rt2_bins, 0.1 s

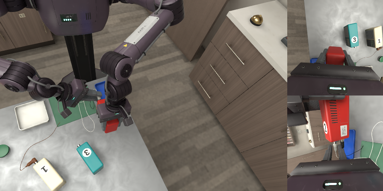R 463 5 166, 0 81 -58, 11 -58 -81, 19. L 595 31 159, 20 -14 -97, 8 -98 16, 50. Camera 841 -43 875, -41 29 -87, 32 94 16

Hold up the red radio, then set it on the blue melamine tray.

0 128 121 133 128 128 128 210 128 128 128 128 128 128 163
